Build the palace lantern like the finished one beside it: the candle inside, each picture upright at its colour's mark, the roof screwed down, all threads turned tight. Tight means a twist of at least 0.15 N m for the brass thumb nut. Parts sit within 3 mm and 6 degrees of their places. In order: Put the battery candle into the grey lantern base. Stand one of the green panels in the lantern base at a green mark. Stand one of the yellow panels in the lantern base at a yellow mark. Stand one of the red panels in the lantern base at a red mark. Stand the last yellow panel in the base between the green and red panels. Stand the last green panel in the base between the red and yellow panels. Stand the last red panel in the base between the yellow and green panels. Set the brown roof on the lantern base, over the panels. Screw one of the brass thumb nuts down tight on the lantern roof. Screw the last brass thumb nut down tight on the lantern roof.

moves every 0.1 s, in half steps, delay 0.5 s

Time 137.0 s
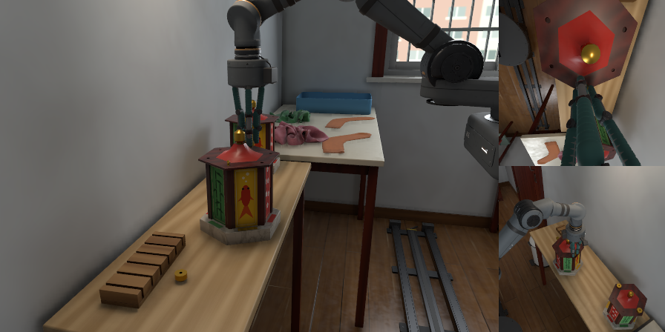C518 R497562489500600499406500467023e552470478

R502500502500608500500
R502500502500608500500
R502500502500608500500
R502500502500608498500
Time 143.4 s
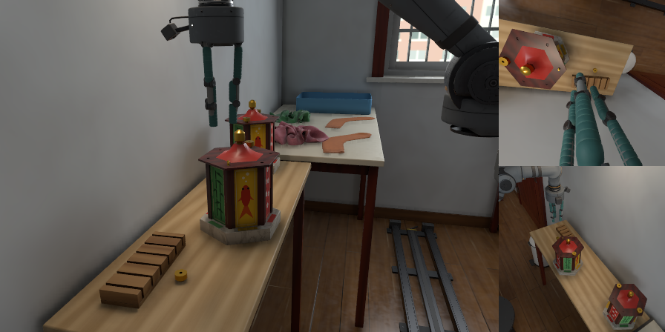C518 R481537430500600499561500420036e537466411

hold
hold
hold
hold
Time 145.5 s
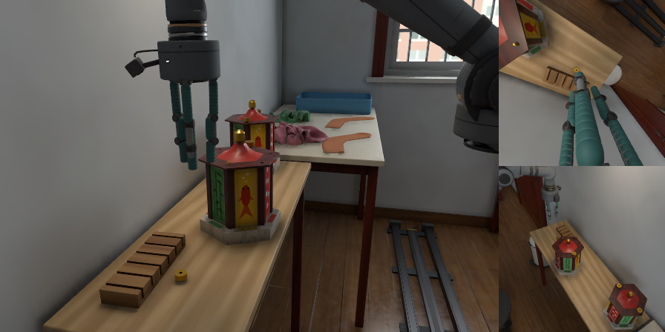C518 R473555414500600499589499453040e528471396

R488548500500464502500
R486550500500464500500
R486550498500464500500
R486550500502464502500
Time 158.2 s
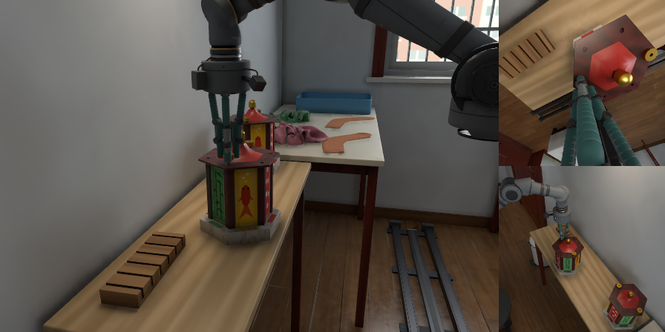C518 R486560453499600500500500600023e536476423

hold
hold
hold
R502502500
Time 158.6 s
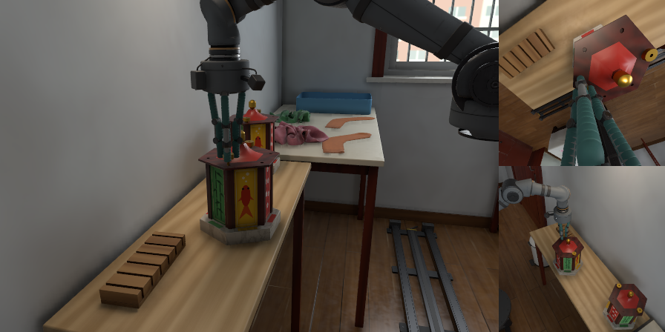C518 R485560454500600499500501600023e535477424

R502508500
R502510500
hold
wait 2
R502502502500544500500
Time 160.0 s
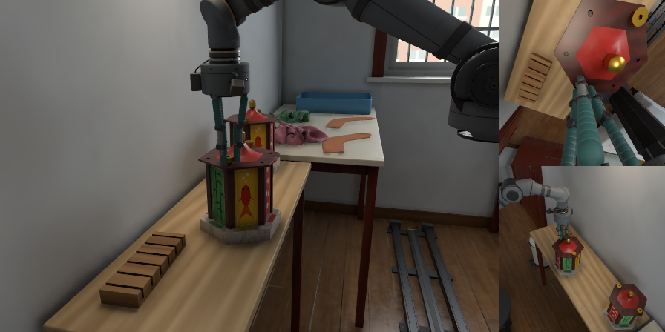C518 R486562453500600500565500576023e534477422

R502502502502604500500
R502502502502602502500
R502502502502604500500
R502502502500604500500
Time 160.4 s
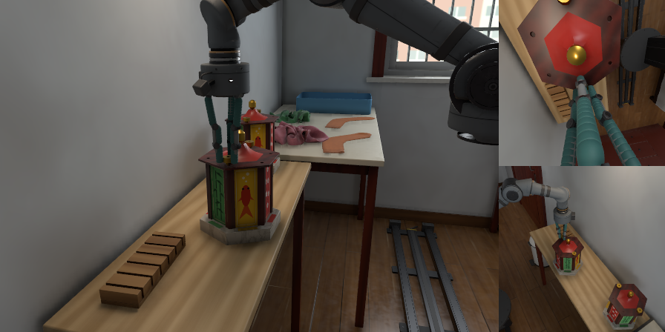C518 R486562453500600500600500507023e533478421

R502502502500604500500
R502502502502604500500
R502502502502604500500
R502502502500604500500
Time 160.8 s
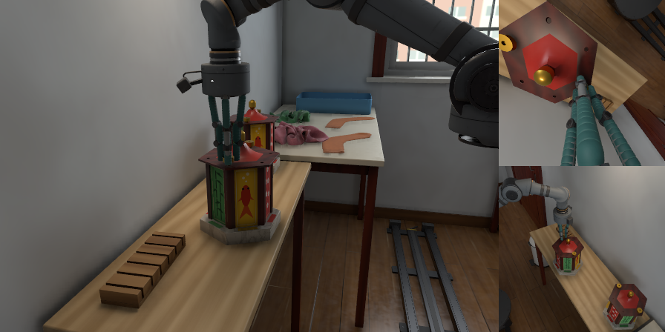C518 R486562453500600500576500435023e533479419

R502502502500604500500
R502502502502604500500
R503502504502590500512
R503502504500516500500
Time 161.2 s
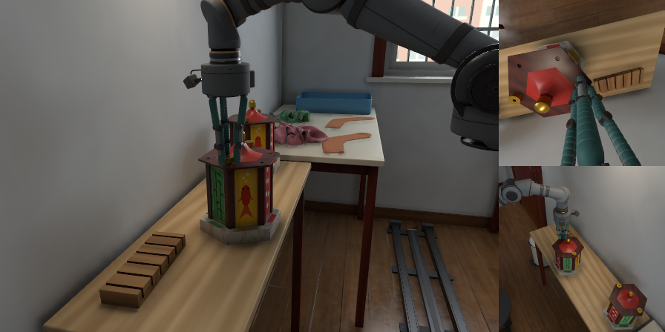C518 R486562453500600500508500400023e532481418

R503502504500436500500
R500500500500400500500
R498498498500394500500
R496500499500392498500
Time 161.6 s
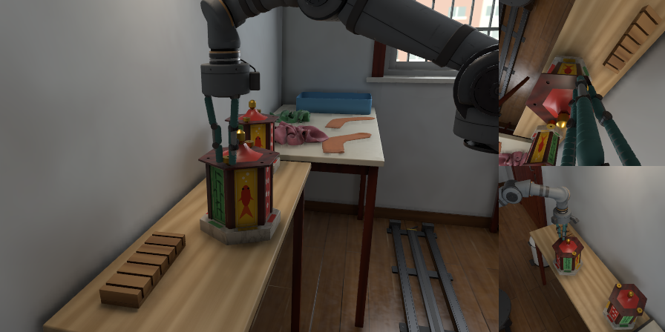C518 R486562453500600500439500421024e531483416

R498502500500392498500
R502500500500394500500
R500498500500394500500
R500498500500394500500
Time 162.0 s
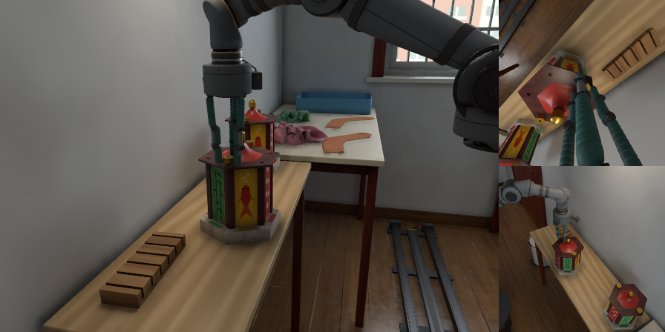C518 R486562453500600500495500400035e532481418

R498500500498394498500
R500500500498394498500
R500500500500394500500
R500500500500394500500
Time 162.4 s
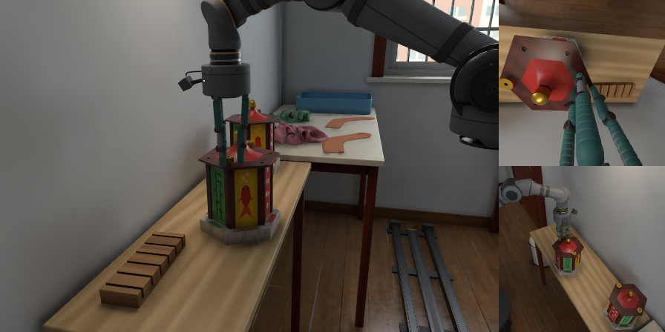C518 R486562453500600500569500428035e533479419

R500500498498394500500
R500500502498394500500
R500500502500394498500
R500500500500394498500
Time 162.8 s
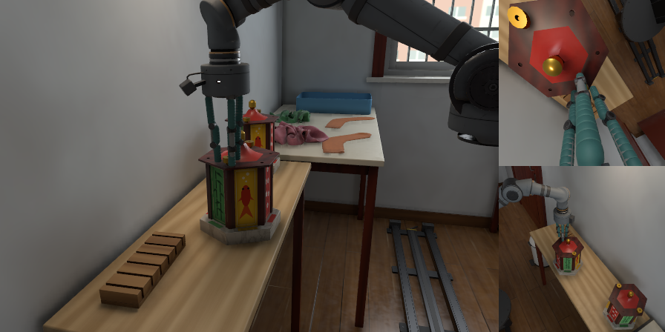C518 R486562454500600501600500499035e534477421

R500500498500394500500
R500500500498394500500
R500500500500394498500
R500500502500394498500
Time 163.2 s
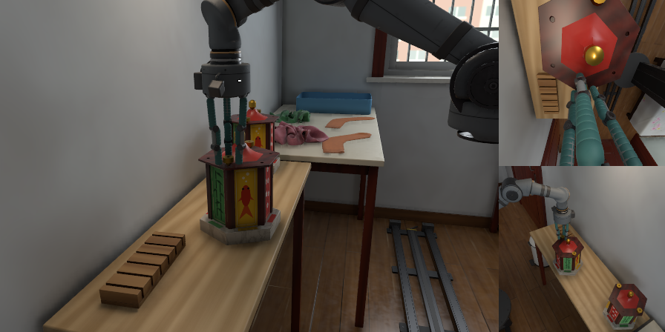C518 R486562454500600500570500571035e535477423

R500500500500394500500
R500500500498392500500
R500500500500392498500
R500500500500394498500
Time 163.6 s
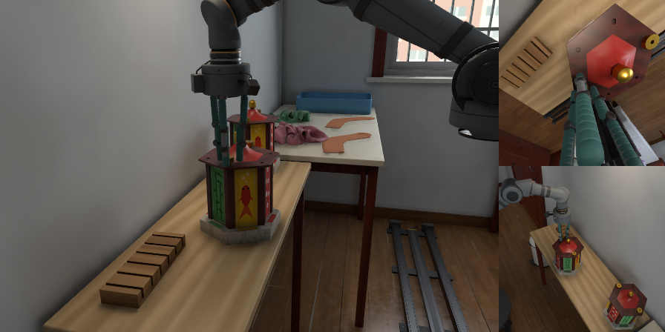C518 R486562454500600500498500600035e536477424

R500500498500394500500
R500500500500394500500
R500500500500400498482
R500500500500426498500
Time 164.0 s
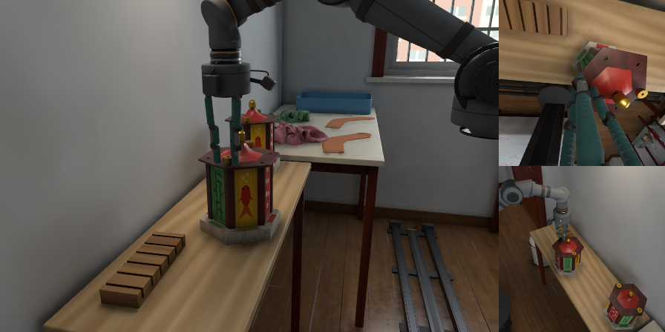C518 R486562454500600500426500567035e536477425

R500500500500454500500
R500500500500478500500
hold
hold
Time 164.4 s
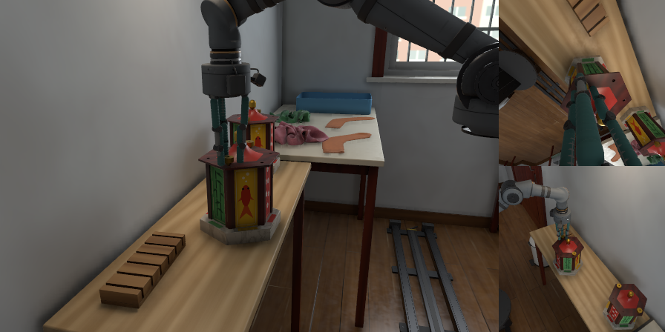C518 R486562453500600500400500496033e537478426

R500498502500546500492
R500498502500592500500
R500498502500608502500
R503498504500610502500
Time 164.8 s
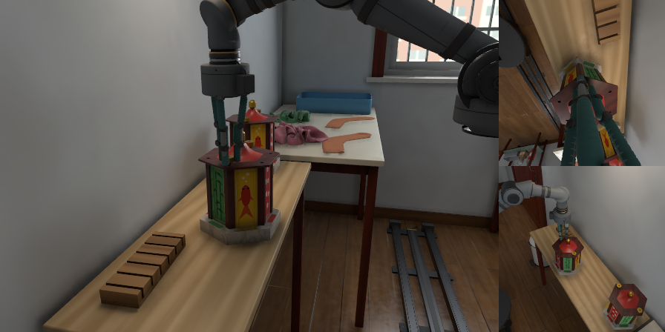C518 R486562453500600500403500474023e537478426

R503498504500610500500
R503498504500610500504
R502498502502608500500
R502498502502608500500
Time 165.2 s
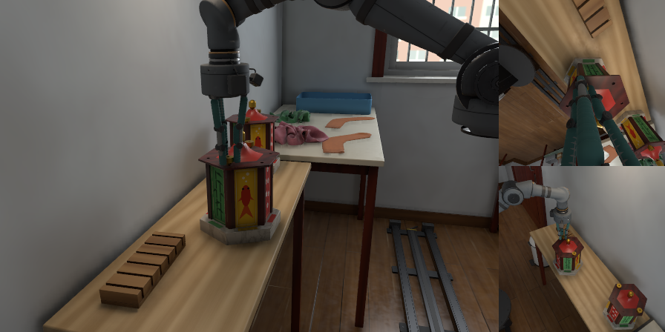C518 R486562453500600500404500527023e537478426

R502498502500608502500
R503498504500608502500
R503498504502608500500
R502498502502608500500
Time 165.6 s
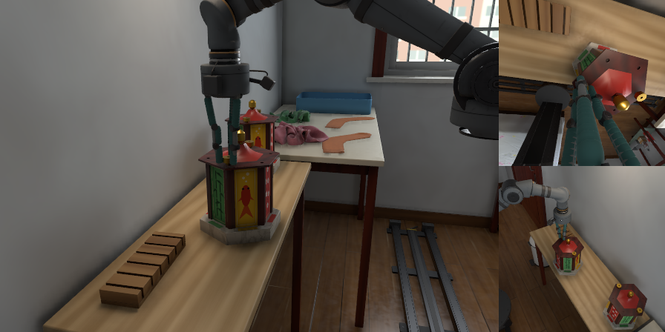C518 R486562453500600500454500589023e536477424

R502498502502608500500
R504498501500608500500
R504498501500608500500
R504498501502608500500
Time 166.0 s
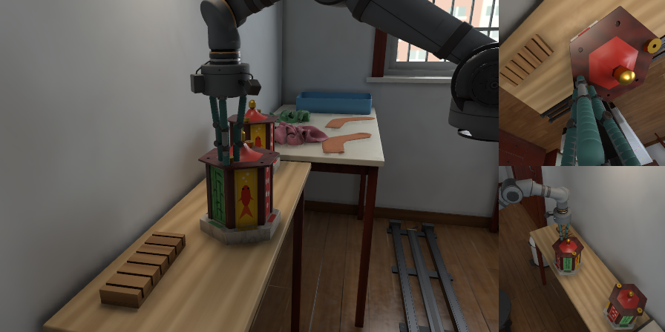C518 R485562453500600500533500594023e535477423

R504498501502608500500
R504498501502608500500
R504498501502608500500
R504498501502608500500
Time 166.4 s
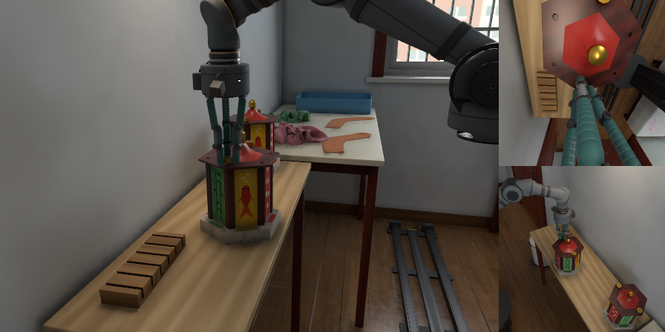C518 R485562453500600499591500541023e534477422

R504498501502610500500
R504498501502608500500
R502498502502608500500
R502498502502608500500
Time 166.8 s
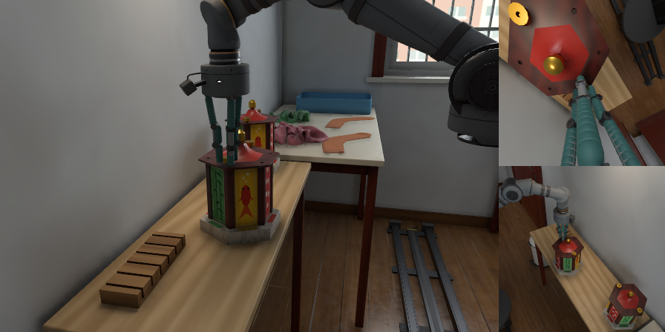C518 R486562453500600500588500453023e533478420

R502498502502608500500
R502498502502610500500
R502498502502608500500
R502498502502592500512
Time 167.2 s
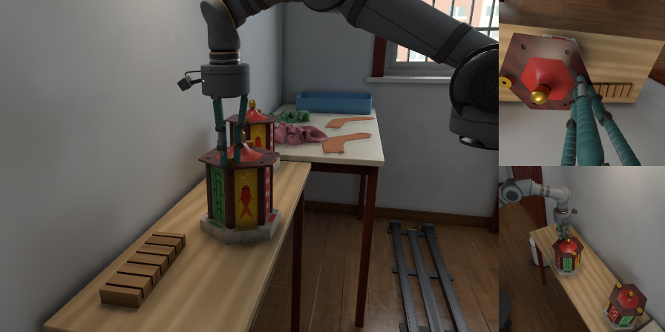C518 R486562453500600500535500406023e532480418

R502498502500518500500
R502498502500440500500
R500502498500402500500
R497502496500394500500
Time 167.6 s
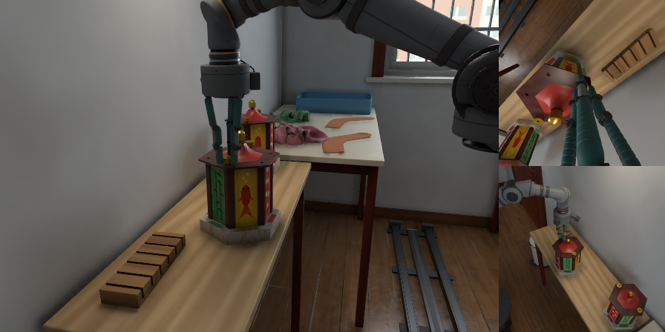C518 R486562453500600500456500410023e531483417

R500500498500394500500
R500498500500394500500
R500498500500394498500
R500500500500396498500
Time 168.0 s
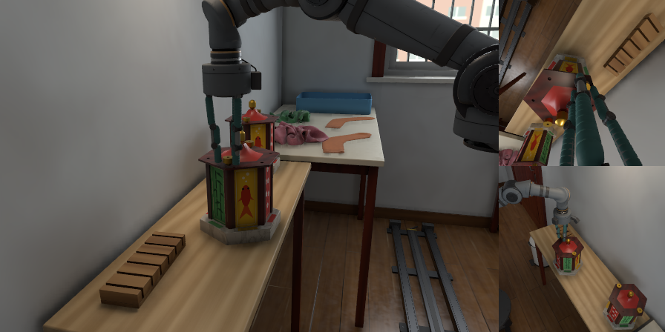C518 R486562454500600500479500402035e532482417

R500502500498396500500
R500500500498394500500
R500498500500394500500
R498500500500396500500
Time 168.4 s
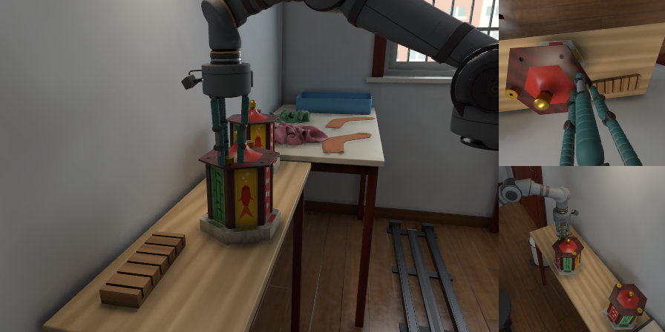C518 R486562453500600500556500417035e532479419

R500500498498396498500
R500500500498396498500
R500500502500396500500
R500500500500394500500
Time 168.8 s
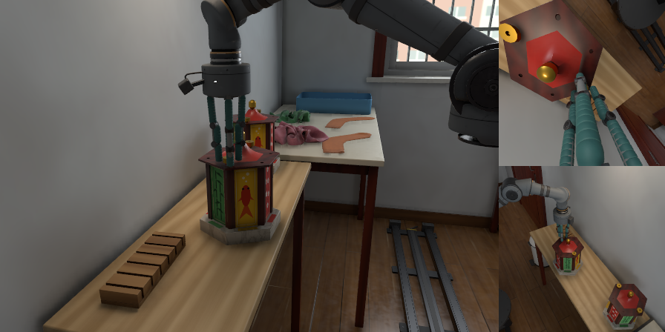C518 R486562454500600501598500481035e534477420

R500498500500394500500
R500500500498396498500
R500500500498396498500
R500500500500394500500
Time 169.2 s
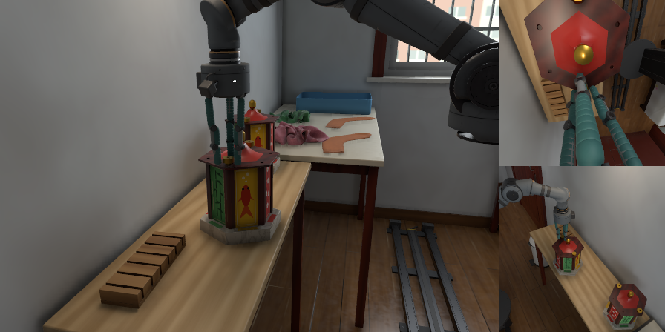C518 R486562454500600500583500556035e534477422

R500500500500394500500
R500500500500396500500
R500500502500394498500
R500500502500394498500
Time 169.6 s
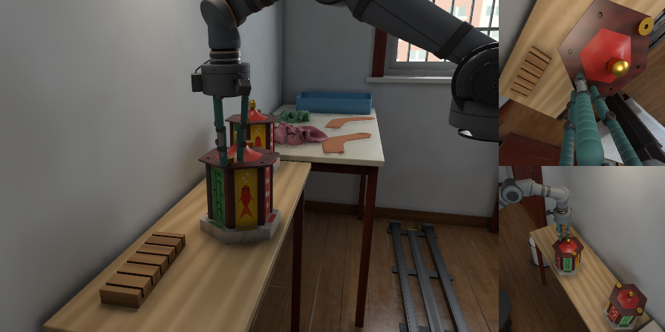C518 R486562453500600500518500598035e535477424

R500500500500396500500
R500500498500396500500
R500500500500394498500
R500500500500398498482
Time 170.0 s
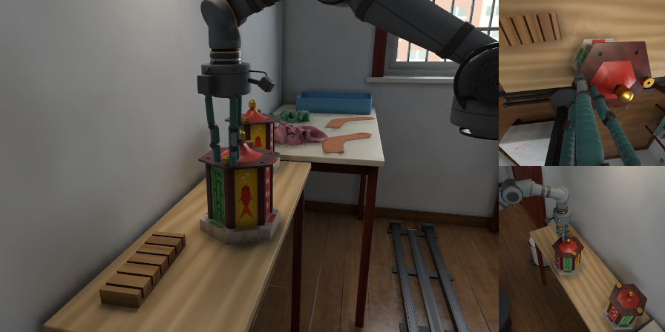C518 R486562454500600500434500575035e536477425

R500500500498426498500
R500500500500456500500
R498500500500480500500
R500500502500494500500
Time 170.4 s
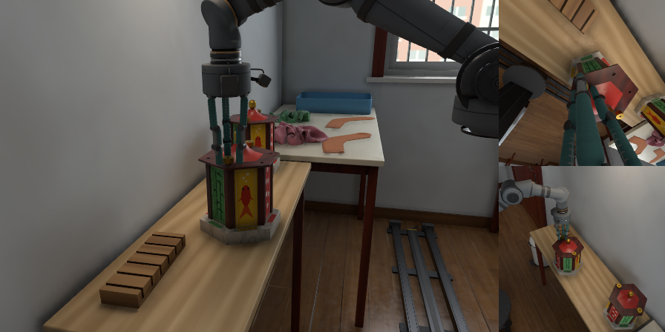C518 R486562454500600501401500516035e537478426

hold
R500500502500500500492
hold
hold
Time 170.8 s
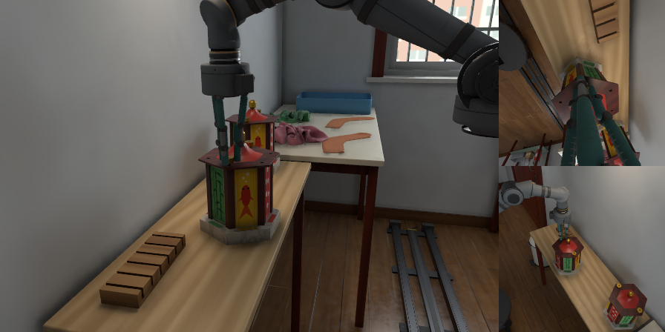C518 R486562453500600500403500477023e537478426

R500500502500546500500
R500500502500592502500
R500500502502608502500
R500500502502608500500
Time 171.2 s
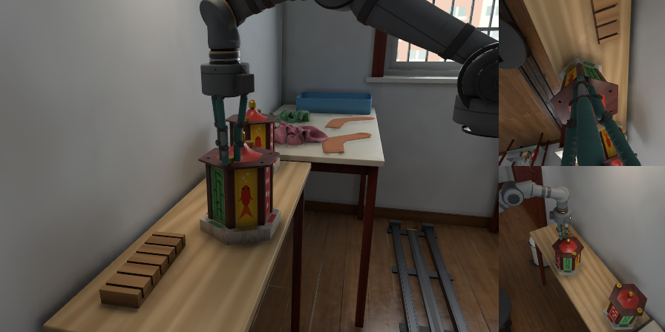C518 R486562453500600500403500476023e537478426

R500500502500608500500
R501500504500608500500
R503500504500606500504
R503500504502608502500
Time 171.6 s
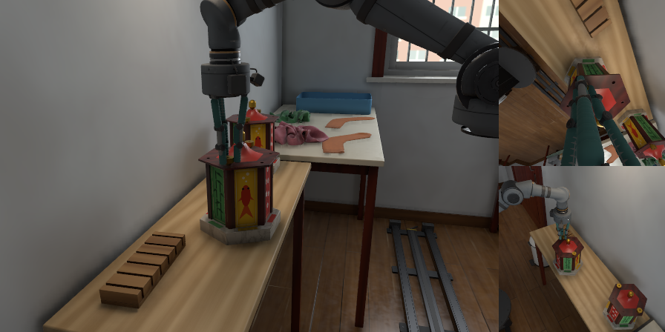C518 R486562453500600500404500529023e537477426

R503500504502608500500
R503500504500608500500
R503500504500610502500
R503500504502610500500
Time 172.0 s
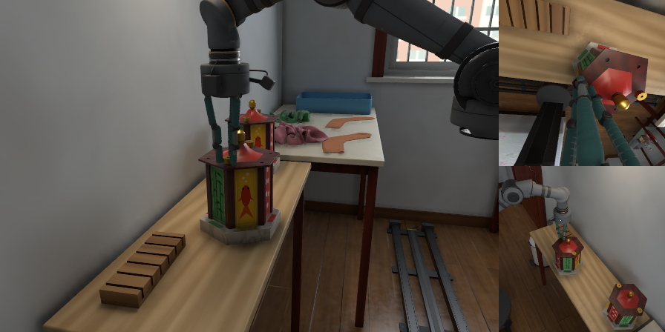C518 R486562453500600500455500589023e536477425

R503500504502608500500
R504500501502608500500
R504500501500608500500
R504500501500608500500
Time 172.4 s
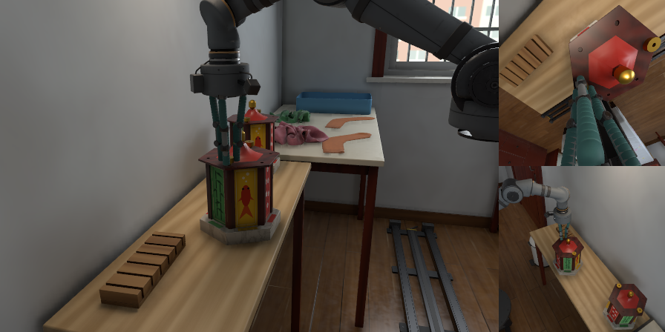C518 R486562453500600500534500594023e535477423

R504500501502608500500
R504500501502608500500
R504500501502608500500
R504500501502608500500
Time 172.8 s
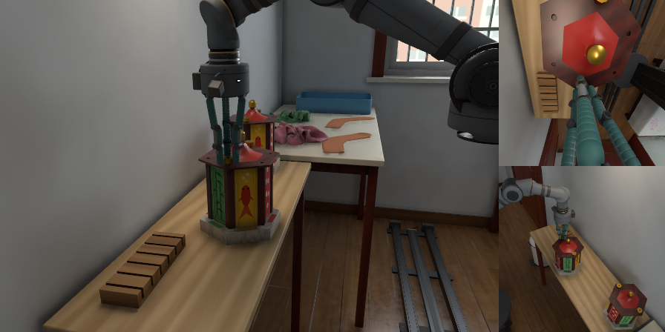C518 R485562453500600500592500540023e534478422

R504500501502608500500
R504500501502608500500
R504500501502608500500
R504500499502608500500
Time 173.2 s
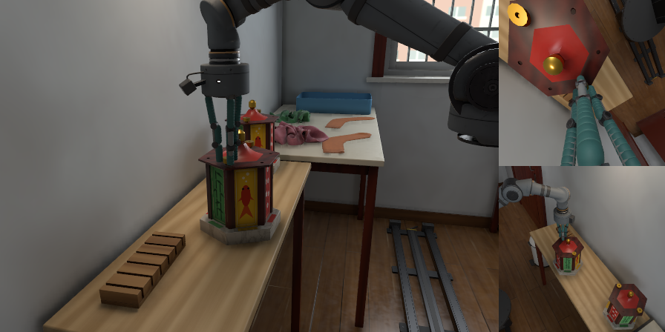C518 R485562453500600500592500460023e533479420

R504500499500608500500
R504500499500608500500
R502500502500608500500
R502500502500594500512
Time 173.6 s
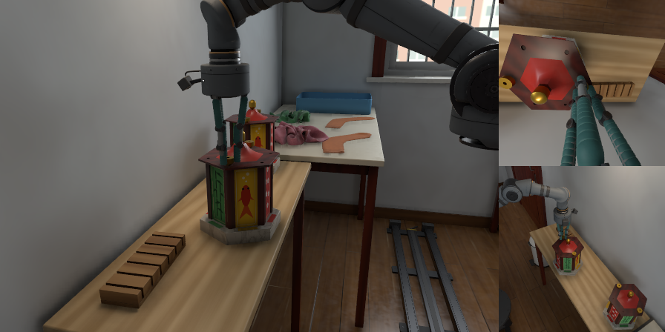C518 R485562453500600500535500406023e532480418

R502500502502518500500
R502500500500438500500
R499500496500400498500
R500500500500396498500
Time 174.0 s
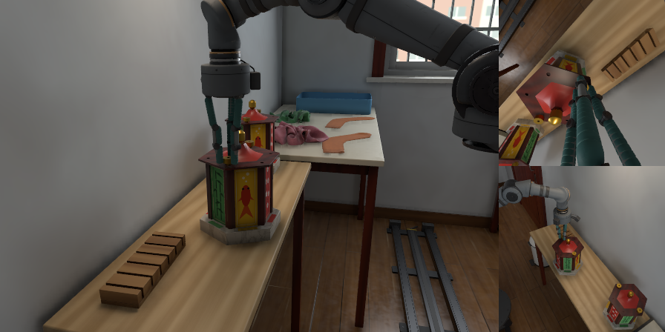C518 R486562453500600500455500411023e531483417

R498500498500394500500
R500500500498394500500
R500498500498394500500
R500500502500394500500
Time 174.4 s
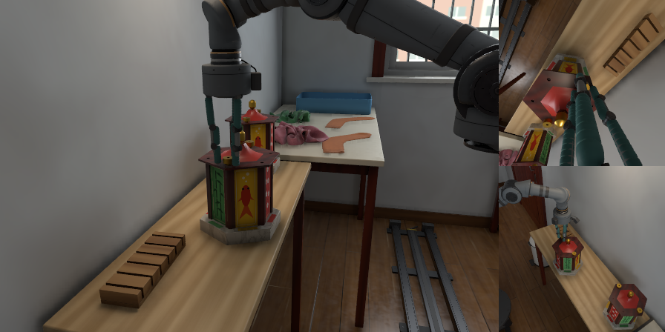C518 R486562454500600500478500402035e532482417

R500500500500394500500
R500498498500396500500
R500500500500396498500
R500500500500394498500
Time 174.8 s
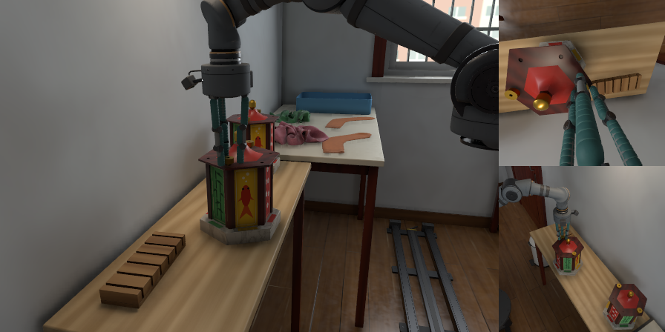C518 R486562454500600500554500416035e533479419

R498500500498394500500
R500500500498396500500
R500500500500396500500
R500500500500394498500
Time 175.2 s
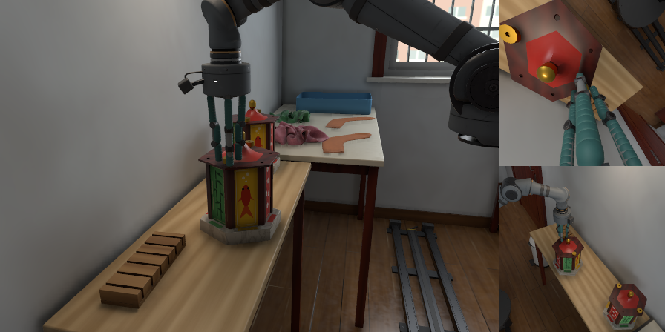C518 R486562453500600501598500480035e533478420

R500500500500394498500
R500500500500394498500
R500500500498394500500
R500500500498396500500
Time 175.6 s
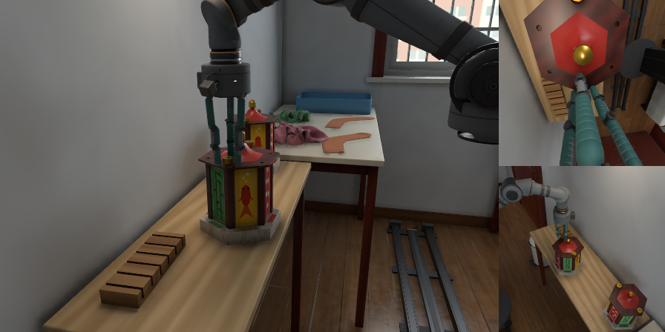C518 R486562454500600500583500556035e535477422

R500500502500396498500
R500500500500396498500
R500500500500394500500
R500500500500394500500
